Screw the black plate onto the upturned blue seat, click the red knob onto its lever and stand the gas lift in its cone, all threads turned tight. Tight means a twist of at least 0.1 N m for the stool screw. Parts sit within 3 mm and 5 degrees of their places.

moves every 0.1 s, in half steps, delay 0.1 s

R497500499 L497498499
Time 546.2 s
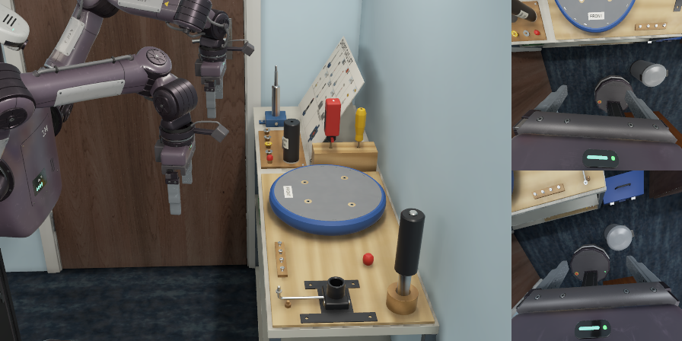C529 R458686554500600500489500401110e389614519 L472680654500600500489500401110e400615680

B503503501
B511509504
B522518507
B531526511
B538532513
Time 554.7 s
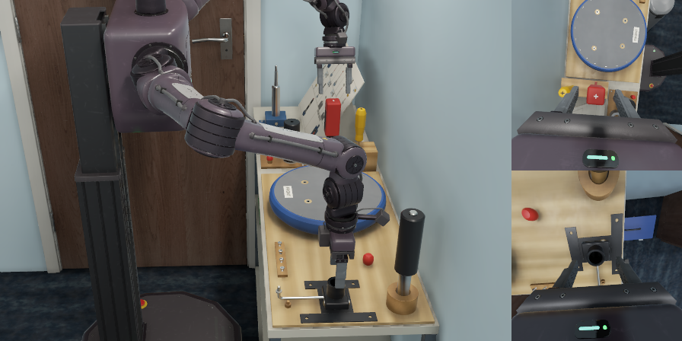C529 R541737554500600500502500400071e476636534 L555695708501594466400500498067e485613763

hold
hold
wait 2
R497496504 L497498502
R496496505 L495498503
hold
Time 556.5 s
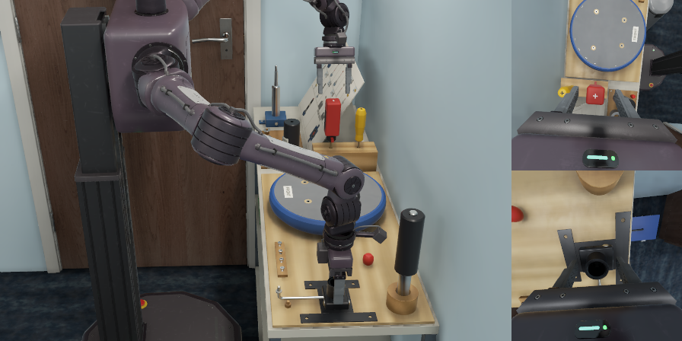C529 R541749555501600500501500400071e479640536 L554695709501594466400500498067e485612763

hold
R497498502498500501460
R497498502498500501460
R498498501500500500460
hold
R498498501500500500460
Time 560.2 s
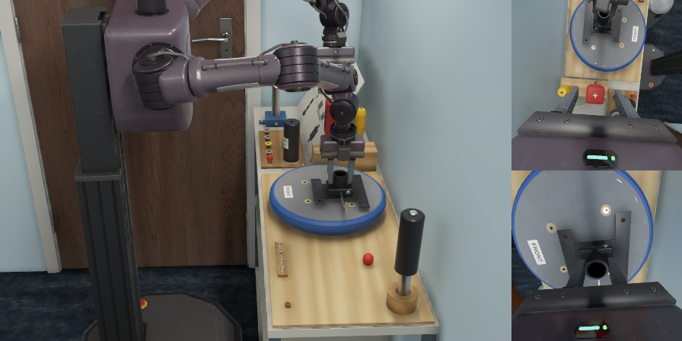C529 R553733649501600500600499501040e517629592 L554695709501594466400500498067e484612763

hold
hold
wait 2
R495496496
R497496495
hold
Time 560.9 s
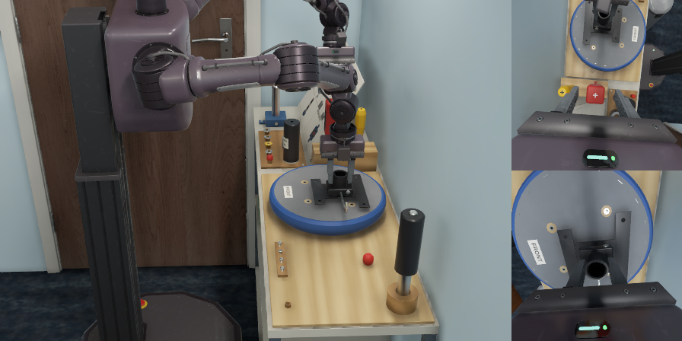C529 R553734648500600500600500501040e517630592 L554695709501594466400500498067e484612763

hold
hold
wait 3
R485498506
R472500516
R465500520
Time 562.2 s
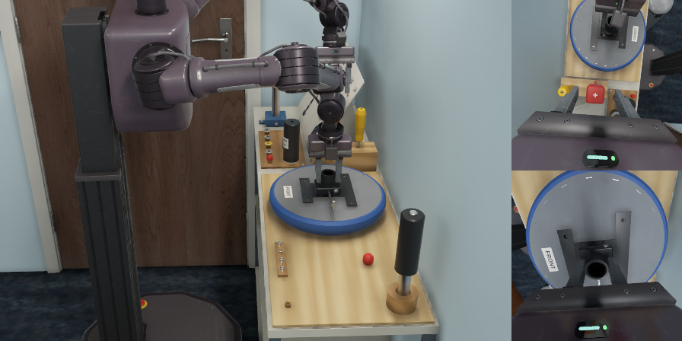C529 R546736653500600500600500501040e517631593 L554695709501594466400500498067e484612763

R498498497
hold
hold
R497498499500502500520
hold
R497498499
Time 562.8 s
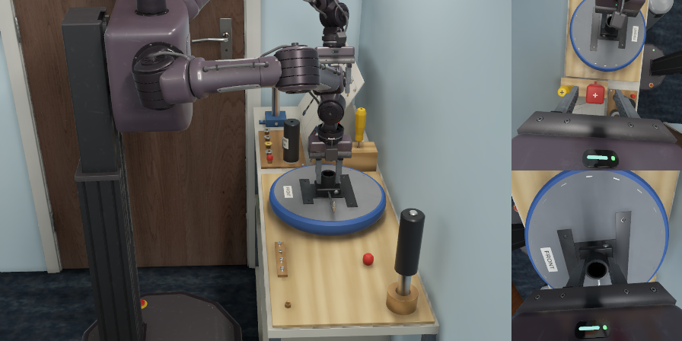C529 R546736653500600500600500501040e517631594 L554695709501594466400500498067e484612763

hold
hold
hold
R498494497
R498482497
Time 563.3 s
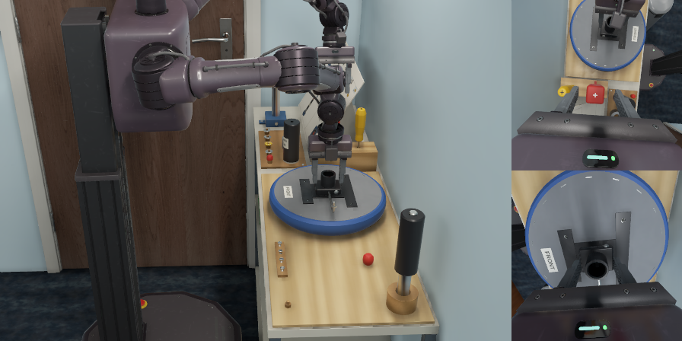C529 R546736653500600500600500501060e517631593 L554695709501594466400500498067e484612763

R496466497
R496452497e495470498
R485454481500498500494
R462470448
R443492422500500500487
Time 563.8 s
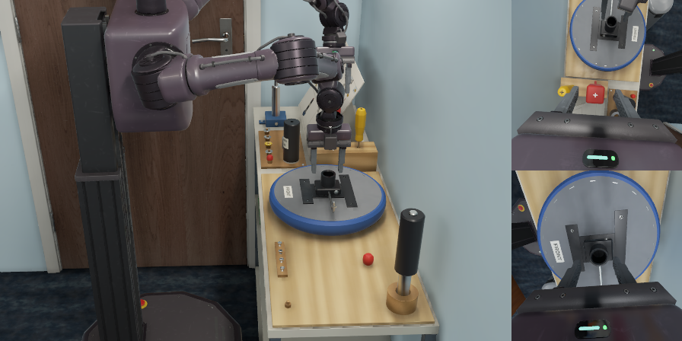C529 R542726648500600500600500502060e515624586 L554695710501594466400500498067e484612763

R435514413
R435528413500500500481
R436536414e469510428
R438540418500500500493
R437542421e460536424
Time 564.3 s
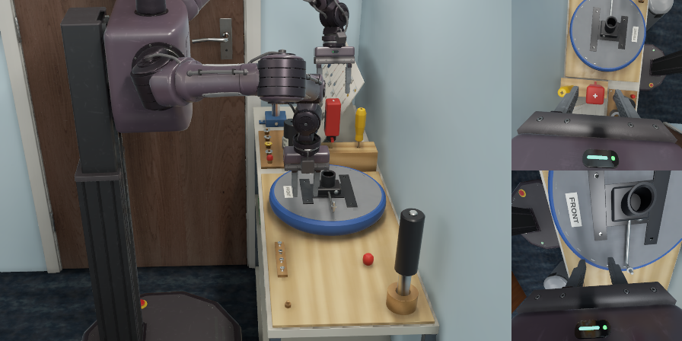C529 R526733625501600500600499501034e506627563 L554695709501594466400500498067e484612763

R438550422498498501494e456554426
R443558422e448562428
R453560437500500500496
R468560459e471544468
R481548479e485538485
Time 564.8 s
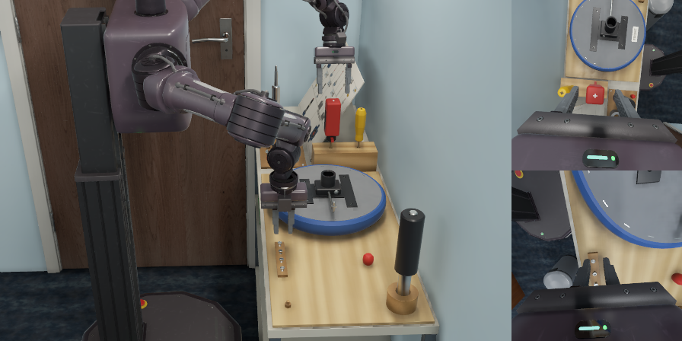C529 R512749607500600500600500502024e494641546 L554695709501594466400500498067e484613763

R493528492e495524496
R500510500
hold
hold
hold
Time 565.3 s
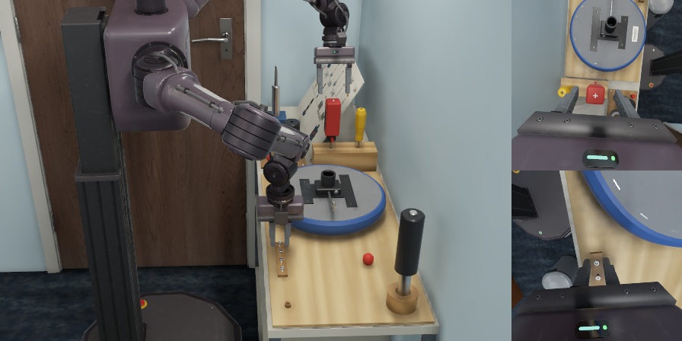C529 R512753606500600500600500502024e493644546 L554695709501594466400500498067e485612763

hold
hold
hold
R501500502
hold
R498498501
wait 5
R498500501
R497500502500500500476
R496500500
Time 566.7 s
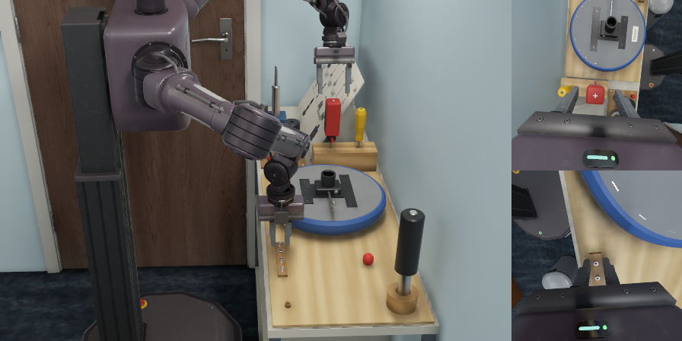C529 R512753606500600500600500502024e493644546 L554695709501594466400500498067e485612763

hold
hold
hold
hold
R498496501
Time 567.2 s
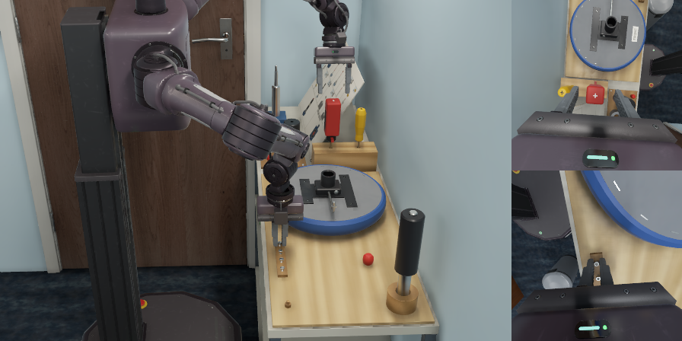C529 R512753606500600500600500502010e493644546 L554695709501594466400500498067e485612763

R498484501
R501468502
R508442514
R518422529
R533424546
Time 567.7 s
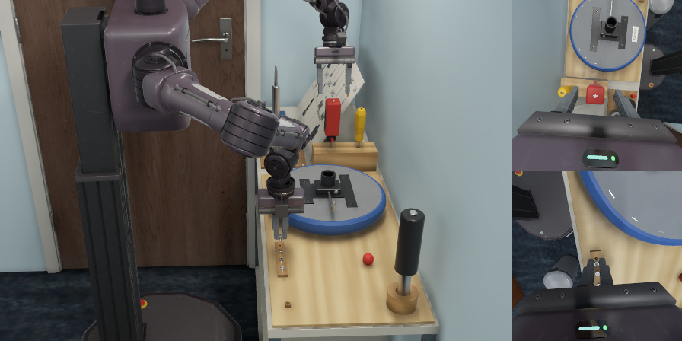C529 R513744608501600500600499502009e494639546 L554695709501594466400500498067e485612763

R542436559e548464549
R549446567
R552454572
R553460574e547464577
R555466574e543464581
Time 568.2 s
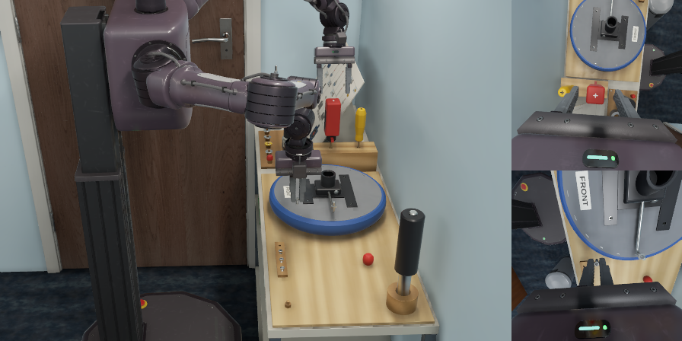C529 R526728626500600500600500502009e507630563 L555695709501594466400500498067e485612763

R556470576e539480581
R555476577e535490583
R556484576e529486589
R559490577e523480599
R559496577e519494599
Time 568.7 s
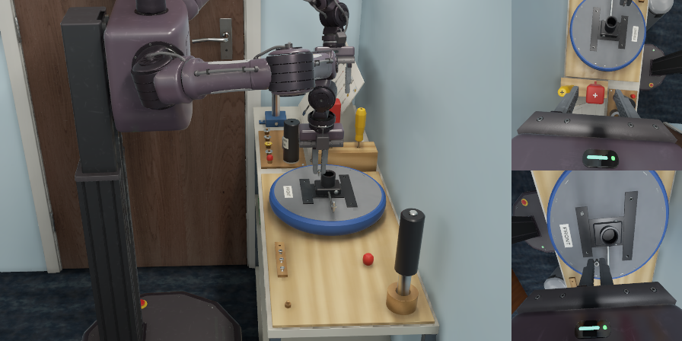C529 R542722647500600500600500502009e515625587 L554695709501594466400500498067e485612763

R557504578500500500500e515512601
R555520574
R552532567
R539546549
R525552532
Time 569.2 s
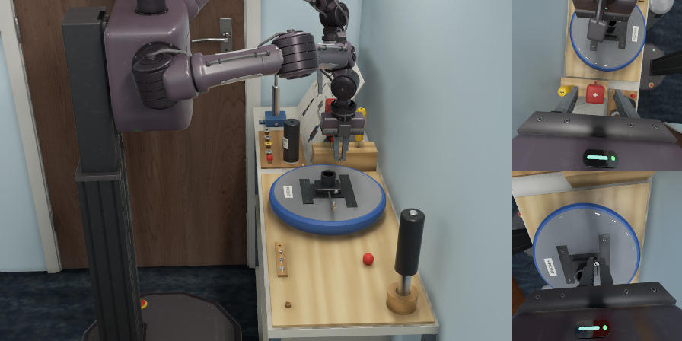C529 R557727668499600499600501502009e517632613 L554695709501594466400500498067e484612763

R512542514
R503526501
hold
hold
R496498497
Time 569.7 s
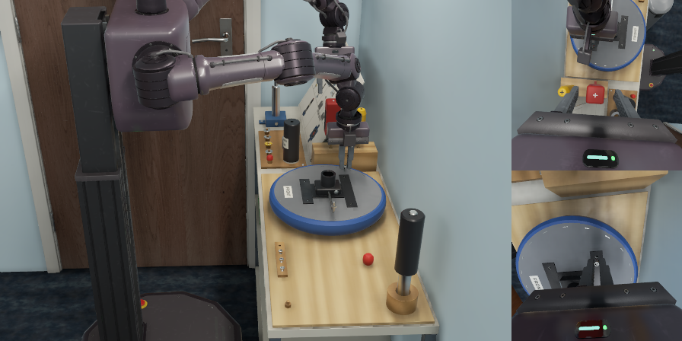C529 R560735671500600500600500502009e516637617 L554695709501594466400500498067e484612763

hold
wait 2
R497500495
R496498493
R495498496
hold
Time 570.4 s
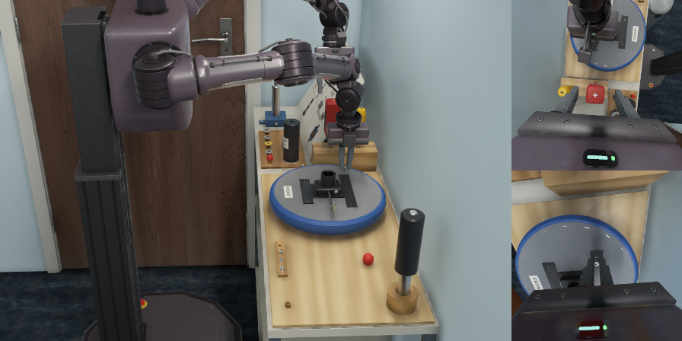C529 R560735671500600500600500502009e517637616 L554695709501594466400500498067e484612763

hold
hold
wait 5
R498512497502500499500
R500522496
R500520496
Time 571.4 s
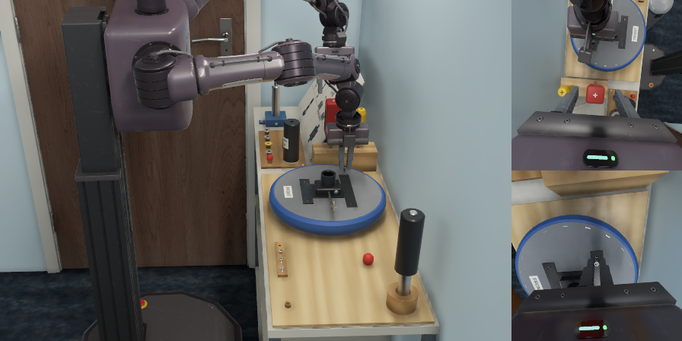C529 R560737671500600500600500502009e517638616 L554695709501594466400500498067e484612763

R496514497
R496510497
R496508497
R496506497
R498504497
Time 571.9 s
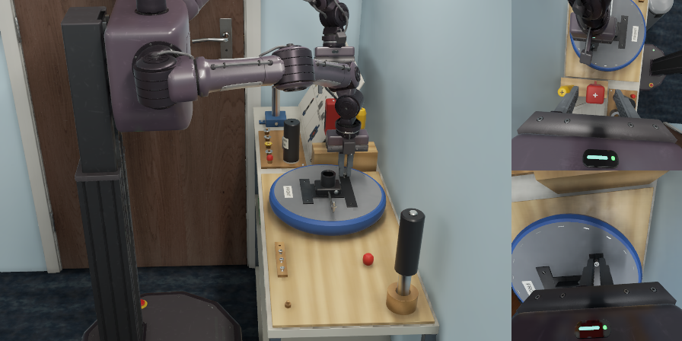C529 R560741671500600500600500502010e517640617 L554695709501594466400500498067e484612763

hold
hold
hold
R498498497500500500514
hold
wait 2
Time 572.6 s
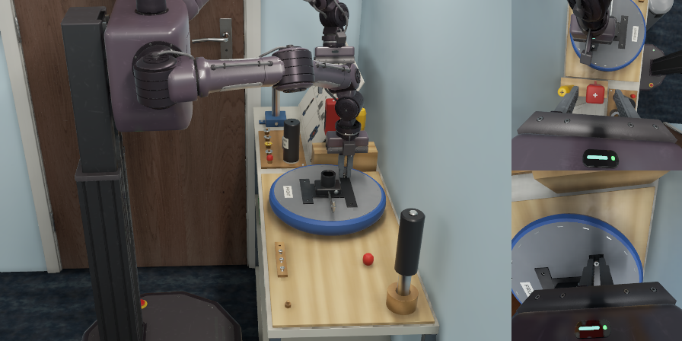C529 R560742671500600500600500502009e517641617 L554695709501594466400500498067e484612763

hold
hold
R495486498
R495464498
R490442487
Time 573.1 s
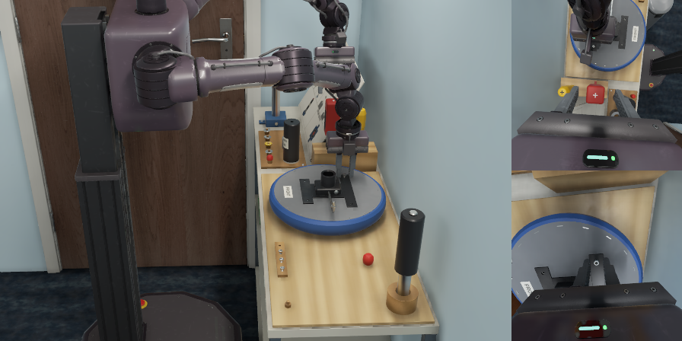C529 R560740670500600500600500502023e517639616 L554695709501594466400500498067e484612763

R476428465
R460436440
R446460420
R439482412
R439496411
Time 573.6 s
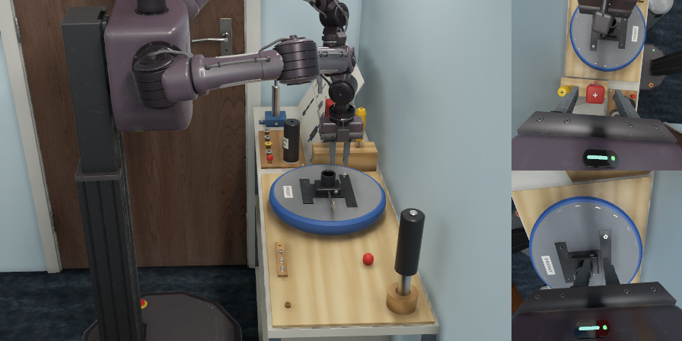C529 R551725657500600501600500502023e517629592 L554695709501594466400500498067e485612763

R439506411e479492409
R439512411e473492414
R439516411
R439520412
R440526414
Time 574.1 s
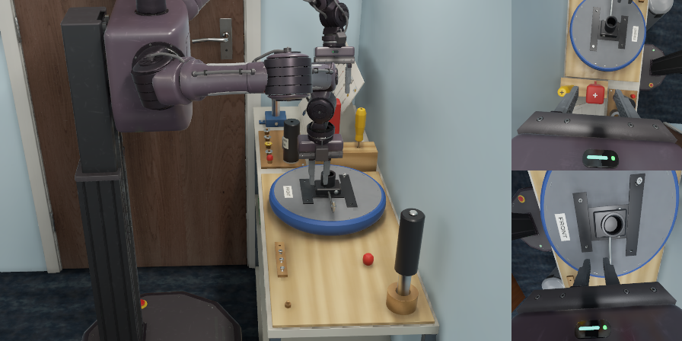C529 R535728632500600501600500502023e508628567 L554695709501594466400500498067e484612763

R440530414
R441534416
R442538418
R444546421e440536433
R449556425e435548438
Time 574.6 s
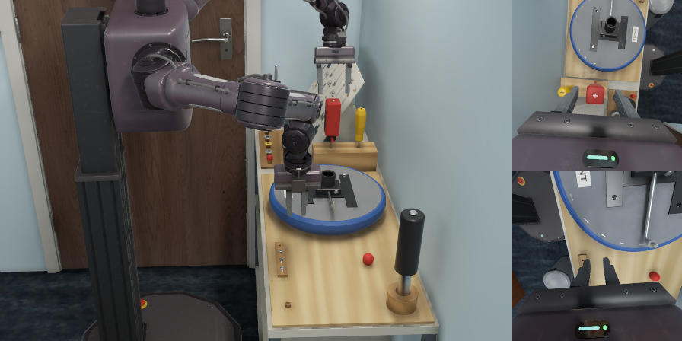C529 R519738609500600501600500502023e493635546 L554695709501594466400500498067e485612763

R460560440e448550456
R474558462e475534480
R488546482
R494526494
R497510502
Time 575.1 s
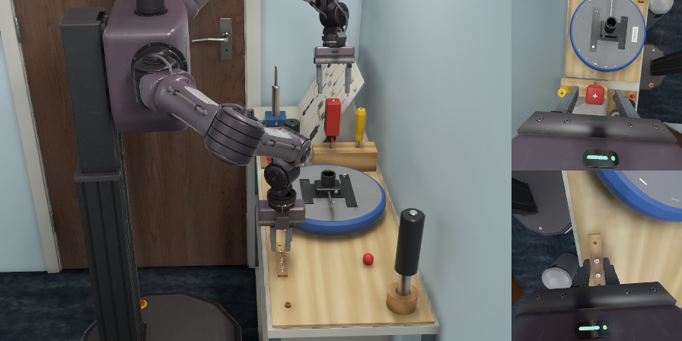C529 R512752597500600501600500502023e486643540 L554695709501594466400500498067e485612763

hold
hold
R499498498
hold
hold
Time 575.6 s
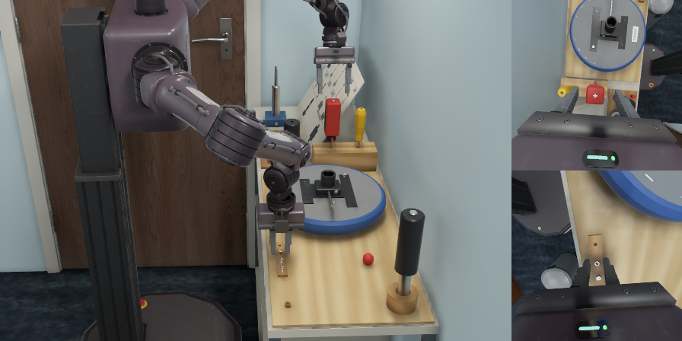C529 R512753597500600500600500502023e486644540 L554695709501594466400500498067e485612763

R499498503
R499498503500500500476
hold
hold
hold
hold
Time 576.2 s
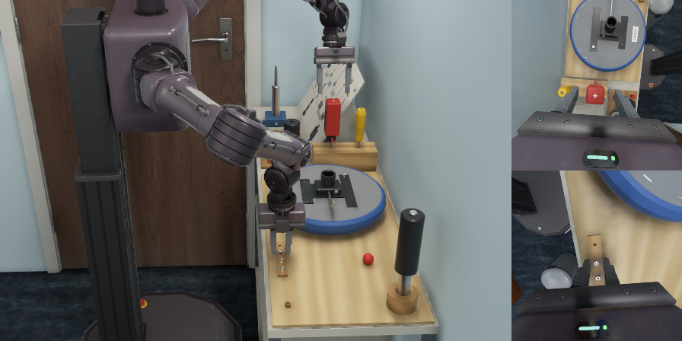C529 R512753597500600500600500502016e486644540 L554695709501594466400500498067e485612763

hold
hold
hold
R498492501
R498478501
R509456509
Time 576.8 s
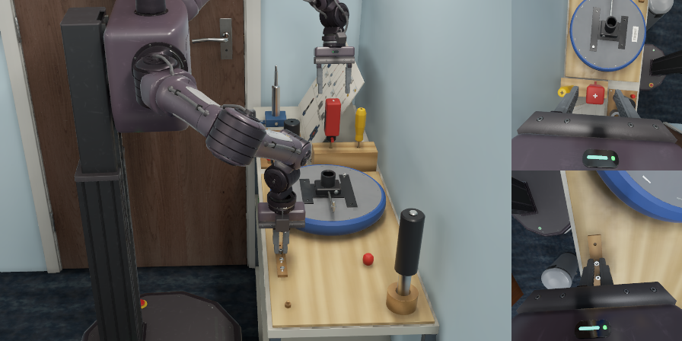C529 R512751598500600501600500502009e485643539 L554695709501594466400500498067e485612763

R526434522
R544428537
R559434547
R566444552e558468550
R567450554
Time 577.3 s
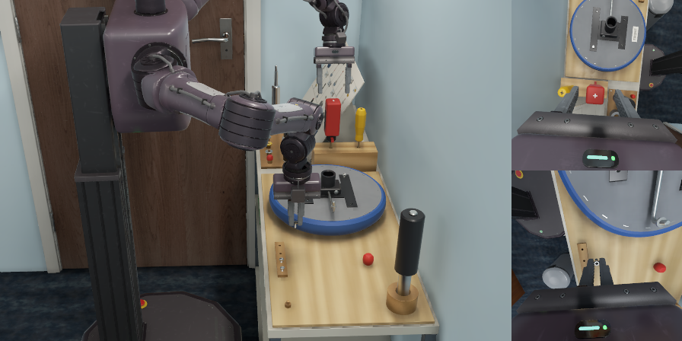C529 R525734608500600500600500502009e494636547 L554695709501594466400500498067e485612763

R571456557499500498500
R571462557
R573468557e550466577
R574476559e547466584
R577488560
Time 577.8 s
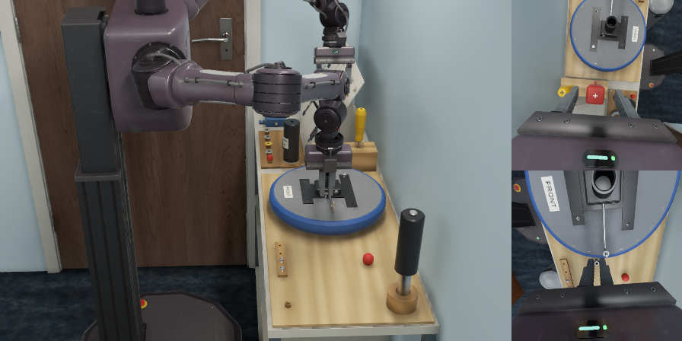C529 R545725624500600500600500502009e508628566 L554695709501594466400500498067e484612763

R576506558
R564528549
R542548534
R521550518
R506534503
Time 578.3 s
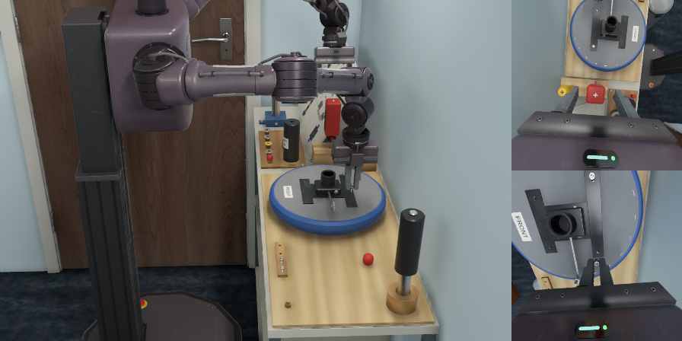C529 R560733636500600500600500502009e516634584 L554695709501594466400500498067e484612763

R499516498
hold
hold
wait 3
R499498498
hold
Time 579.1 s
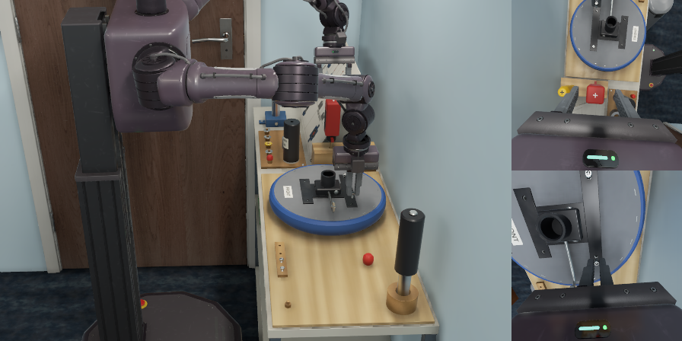C529 R561735636500600500600500502009e516636584 L554695709501594466400500498067e484612763

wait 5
R497504499
R497512499
R496516497
R496516497
R497514499
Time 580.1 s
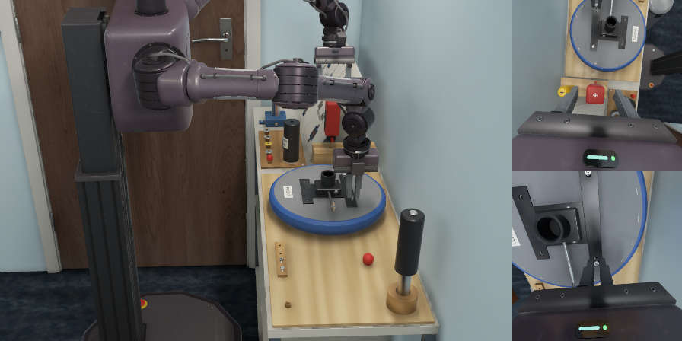C529 R561738636500600500600500502009e516637584 L554695709501594466400500498067e484612763

R497510499
R497508499
R497508499
R497508499
R497506499
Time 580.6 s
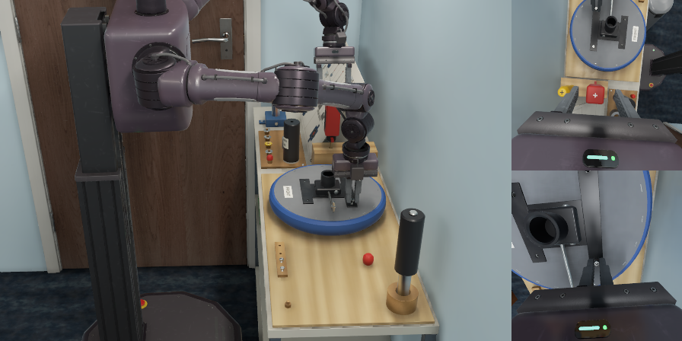C529 R560741636500600500600500502010e516639585 L554695709501594466400500498067e484612763

hold
hold
R497502499500502500514
hold
hold
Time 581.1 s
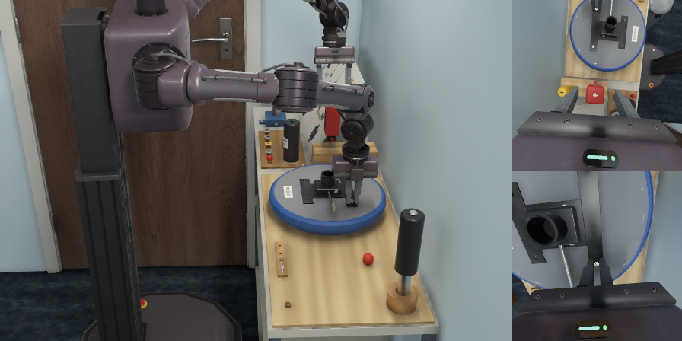C529 R561741636500600500600500501014e516639585 L554695709501594466400500498067e484612763

hold
hold
hold
R496484497
R499462498e499474498
R487444489
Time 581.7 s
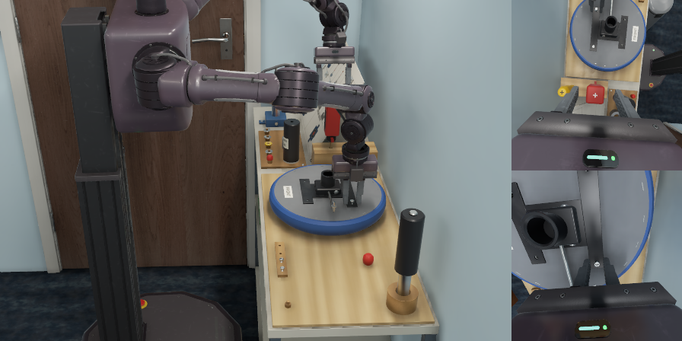C529 R560740636500600500600500501024e516637584 L554695709501594466400500498067e484612763

R467436470
R448444451
R435464438
R430486432
R427498431
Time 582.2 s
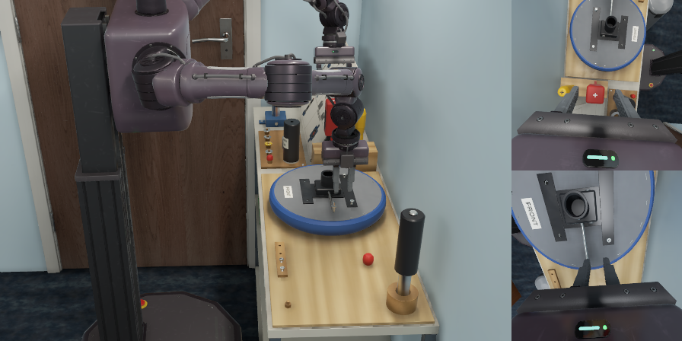C529 R549727625501600500600499501024e508630565 L554695709501594466400500498067e484613763

R425506432e453500428
R425514432e450502436
R429520434
R429526434
R430534436
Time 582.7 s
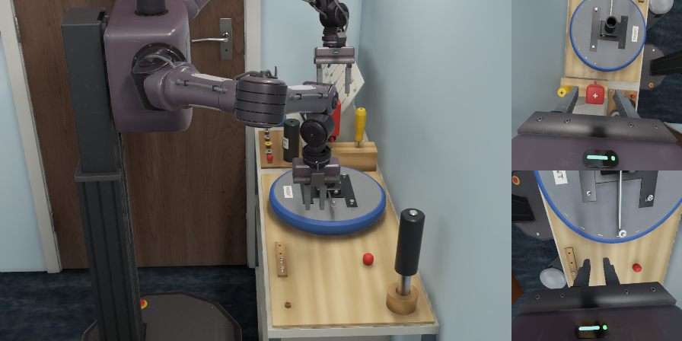C529 R529730606501600500600499501024e492632546 L554695709501594466400500498067e484613763

R434542439
R439554445
R448566451
R462568464e470536480
R479558482e489534492
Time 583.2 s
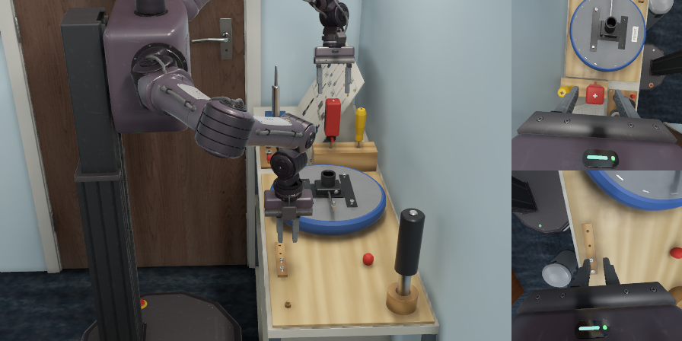C529 R513745591500600500600500501024e478641535 L554695709501594466400500498067e485612763

R492542493e501528502
R497522499e506514503
R499508503
hold
hold
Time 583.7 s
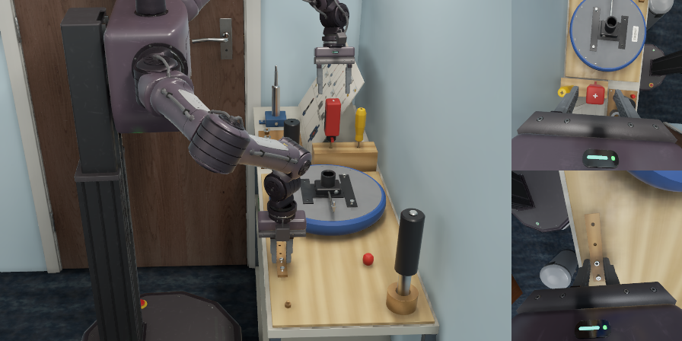C529 R512753589500600500600500501024e479644535 L554695709501594466400500498067e485613763

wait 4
R499498503
hold
hold
hold
R497500499500500500476
hold
hold
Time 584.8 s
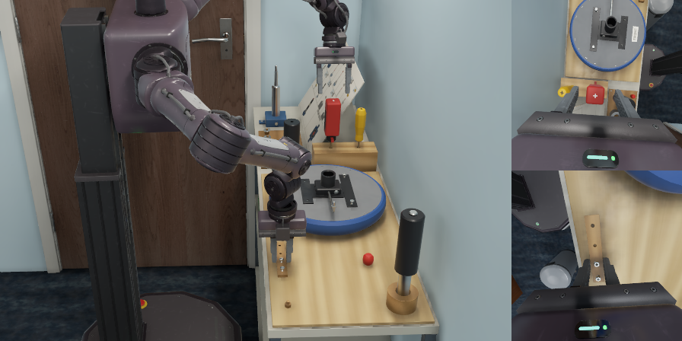C529 R512753589500600500600500501024e479644535 L554695709501594466400500498067e485613763

R498498501
hold
hold
R498490501
R498476501
